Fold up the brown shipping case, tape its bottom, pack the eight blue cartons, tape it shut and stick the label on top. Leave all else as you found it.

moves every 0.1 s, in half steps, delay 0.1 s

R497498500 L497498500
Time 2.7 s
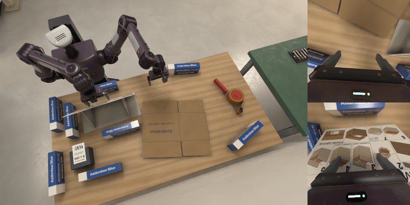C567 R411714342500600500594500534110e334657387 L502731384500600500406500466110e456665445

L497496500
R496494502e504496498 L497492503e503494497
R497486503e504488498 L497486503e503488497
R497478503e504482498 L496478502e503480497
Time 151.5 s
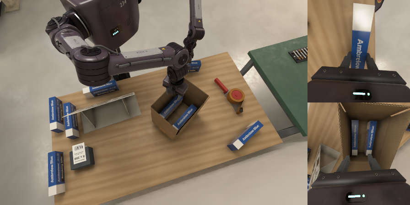C567 R520684334503600494582494443056e452590317 L551739427500600500495500600043e550627487

R419456409476500488500 L487384462500530500500
R420456408476500488500 L485384445500544500500
R422456406476500488500 L486386435500552500500
R423456407476500488500e398480480 L486388432501554498500e528464443
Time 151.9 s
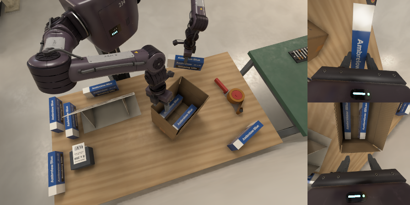C567 R502674314512596476581476446056e432582308 L548714418500600500521500598043e550621488

R423456407476502488500e396486486 L484386433500556500500e531440433
R420456408476502488500e392498490 L484384433500556500500e525422430
R421456413476500488500 L481386434500554500500e516412429
R426458420478500490500 L481386434501554498500e506400428
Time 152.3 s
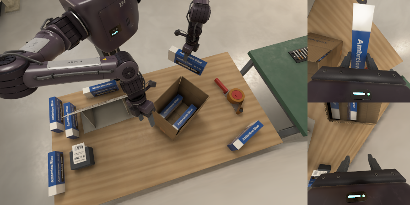C567 R486665294521589459577459451056e407580304 L546690403500600500559500580043e556609476

R442468435482500493500 L481386434501554498500e491386428
R461478456488500496500 L484388431500554500500e476382432
R481488479 L486394425500556500500e460380429
L485404416498558499500e446386423
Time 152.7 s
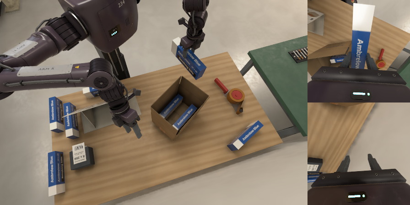C567 R475659281526583450575450456056e387585305 L542665388500600501587500549043e554585461

R500498503497502500500 L481422402498560499500e446414410
L477442392500562500500e452450394
L474466382499560502500e454474386
L471484377497558500500e449488382
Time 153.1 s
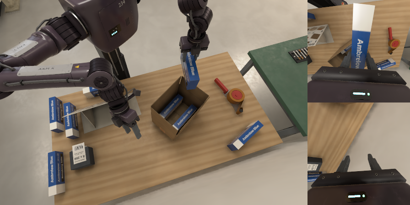C567 R475658281525582448575450457056e387585305 L538650365500600501600500504043e543566441

L471498377498558499500e440502380
R499498504 L473512381498560499500
L478544406498564499500
L487572436497564500500
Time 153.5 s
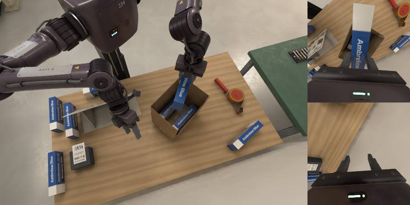C567 R475659280525582449575450456056e387585305 L532652338501600501592500460043e529566416

L497574472499550502500
L503556497500532500500
L502530507498516499500
hold
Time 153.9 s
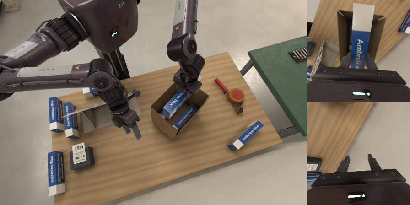C567 R475658281525582449575450457056e387585305 L531666331501600501573500432043e526572406

hold
L497498503
hold
hold
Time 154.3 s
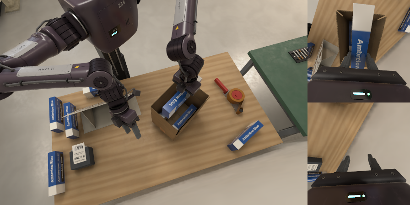C567 R475658281525582449575450457056e387585305 L530667331501600500573499431043e526573406

R503498505 L504498508
R505496507 L505498509
L504498508
hold
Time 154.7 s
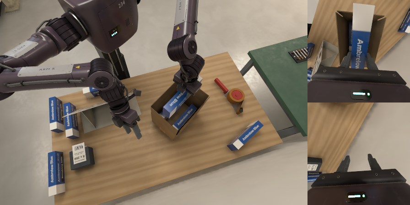C567 R476658281525582449575450457056e388584305 L531667332501600500573500431043e527573406

hold
L499528504
R499498504 L499562504
L499588504
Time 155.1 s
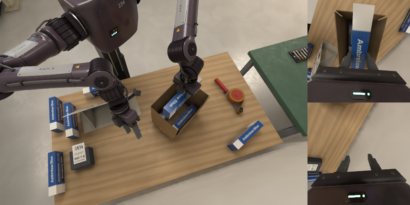C567 R475658281525582449575450457056e388584305 L531672332501600500573500431043e527574406

L500600503499498502500
L499606504e519580474
L499606504e517590475
L499606504e513594480
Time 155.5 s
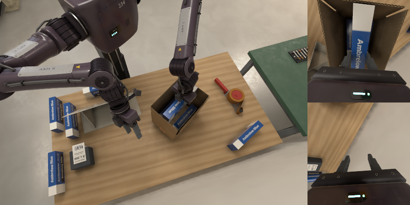C567 R476658281525582449575450457056e388584305 L531694331500600500573500432043e531587401

L497604503e502590478
L496598505e497586482
L499590504e491582482
L499582504e486580489
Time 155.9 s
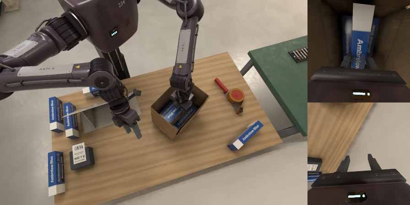C567 R475658281525582449575450457056e388584305 L531718332500600500573500432043e533607397

L499574504e482574491
L498566506499500502500e481568492
L495554509500500503500e478556492
L489540514503500503500
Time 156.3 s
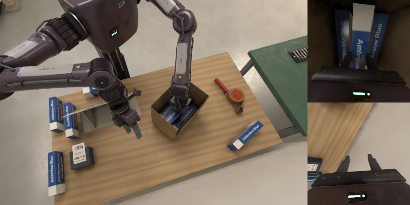C567 R476658281525582449575450457056e388584305 L531734332499600500573501432043e530622396

L482526519505500504500
L480518522503500505500
L480512522505500507500
L486506517
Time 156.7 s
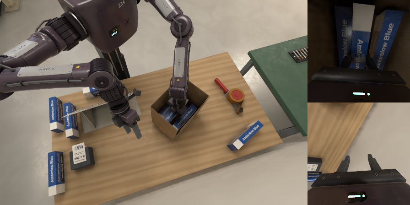C567 R475658281525582449575450457056e388584305 L527741335496600503573505432043e528628396

L498500506
L512496492497500497500
L523496480493500492500e485516496
L530498475490500490500
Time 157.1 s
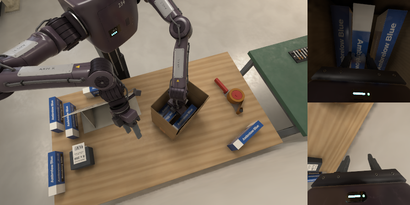C567 R476658281525582449575450457056e388584305 L528741334497600503573505432043e527629395

L530500478490500490500
L530496478490500490500
L523498480492500494513
L514498488495500496500
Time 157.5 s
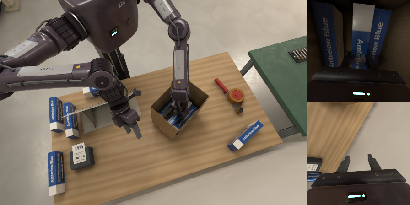C567 R476658281525582449575450456056e388584305 L534742328504600497573495432043e525631394

hold
hold
hold
hold
hold
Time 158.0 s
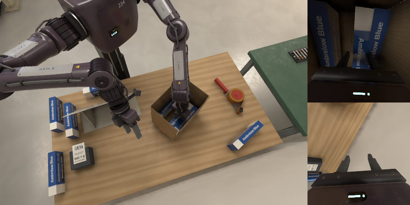C567 R475658281525582449575450457056e388584305 L536742327505600495573493432056e524632394

hold
L497496507
hold
hold
hold
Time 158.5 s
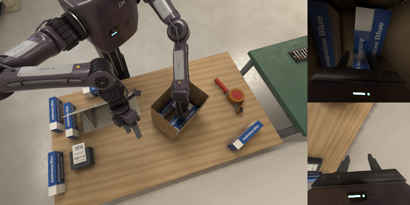C567 R475658281525582449575450457056e388584305 L535742327505600495573493432056e524632394

R477510484505510497514 L495466509502500501500
R453524462512524492500 L489434514503500503500
R427534444516536487500 L489408514502500504500
R413542433520542485500 L487394513503500505500e535446518
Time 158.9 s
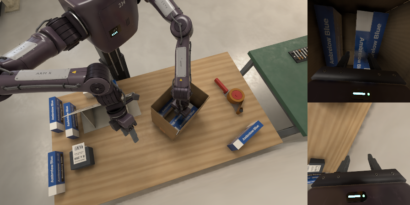C567 R471661277523584450569450448056e383588305 L535735328504600496573495432056e529626395

R405546426521546486500 L490378512e529434518
R407546425521548486500e452560515 L490370515503500503500e522426515
R408546426520548485500 L492366514503500503500
R405548426521548486500 L493374512505500504500e503422513
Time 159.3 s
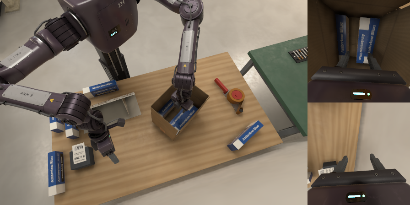C567 R451671260517589457541454421070e368602308 L532709330502600498573497432056e537611401

R407544428520550485500 L494400511e490428502
R404546431520550485500 L495430509e486444499
R397546440521550486500 L497464507e488466498
R391546453520552488500
